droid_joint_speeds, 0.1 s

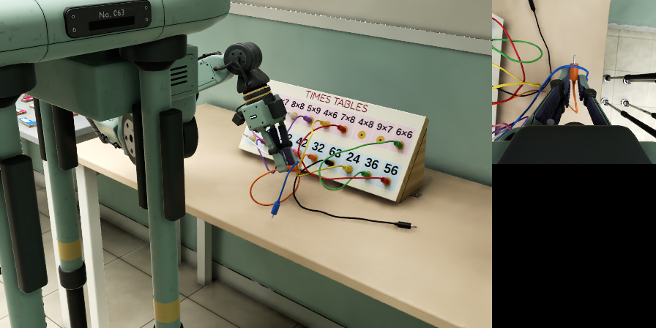R joints -73 74 66 142 -107 -90 15, 522 -74 141, 4 -47 -88, -100 -9 0, 13. Torso joints 614. Base. Camera -420 -721 636, 71 57 -40, 64 -77 3

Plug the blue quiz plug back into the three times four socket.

[0.00, 0.00, 0.00, 0.00, 0.00, 0.00, 0.00, 1.00, 0.000, 0.000, 0.000, 0.00]
